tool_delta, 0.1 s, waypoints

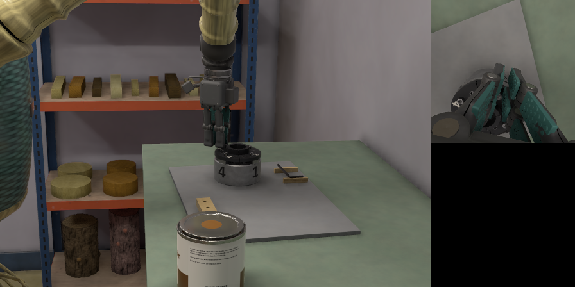R 9 420 1450, 0 100 0, 41 0 91, 9. Base. Camera 517, 0 29 96, 100 -2 0

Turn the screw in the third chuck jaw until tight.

R495514500500500580498 B501500500
